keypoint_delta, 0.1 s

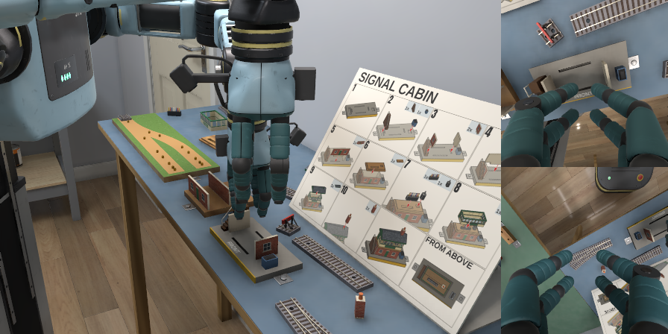R 10 218 494, 0 100 0, 5 0 100, 27, tips 19 -22 131, 19 22 131, -19 22 131, -19 -22 131. L -5 362 722, 1 100 2, 19 1 -98, 14, tips 19 15 131, 19 -15 131, -19 -15 131, -19 15 131. Base. Camera 1310, 0 38 93, 100 1 0

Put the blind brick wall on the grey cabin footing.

R500500501500499504500500495t500500499i500500500m500500500r500500500 L482494560485499494516499502t500500500i500500500m500500500 B500500500
